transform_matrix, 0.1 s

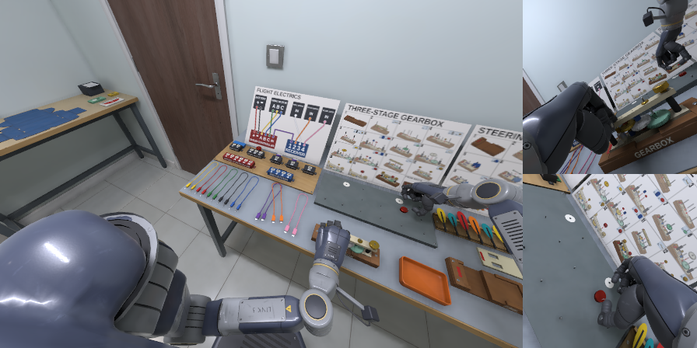R 669 -289 47, 3 2 -100, 87 49 3, 20, tips 17 22 106, 17 72 108, 6 43 74, -10 40 66, -21 39 59. L 435 -66 72, 77 -2 -63, -63 1 -77, 0, tips 21 -44 80, 18 -46 124, 6 -43 74, -10 -40 66, -22 -38 60. Base. Camera 106 34 573, 64 31 -70, 43 -90 0
right matrix: -0.490 0.871 0.029 0.669 0.872 0.490 0.016 -0.289 0.000 0.033 -0.999 0.047; gripper: 0.020; thumb: 0.017 0.022 0.106; index: 0.017 0.072 0.108; middle: 0.006 0.043 0.074; ring: -0.010 0.040 0.066; little: -0.021 0.039 0.059
left matrix: -0.023 -0.633 0.774 0.435 -1.000 0.010 -0.021 -0.066 0.006 -0.774 -0.633 0.072; gripper: 0.000; thumb: 0.021 -0.044 0.080; index: 0.018 -0.046 0.124; middle: 0.006 -0.043 0.074; ring: -0.010 -0.040 0.066; little: -0.022 -0.038 0.060
base: 0.000 0.000 0.000

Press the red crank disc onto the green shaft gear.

right matrix: -0.489 0.872 0.031 0.670 0.873 0.488 0.014 -0.290 -0.003 0.034 -0.999 0.039; thumb: 0.017 0.023 0.106; index: 0.016 0.072 0.108
left matrix: -0.021 -0.644 0.765 0.435 -1.000 0.015 -0.015 -0.065 -0.002 -0.765 -0.644 0.064; thumb: 0.021 -0.044 0.081; index: 0.020 -0.033 0.118; middle: 0.006 -0.043 0.075; ring: -0.010 -0.041 0.066; little: -0.022 -0.039 0.061
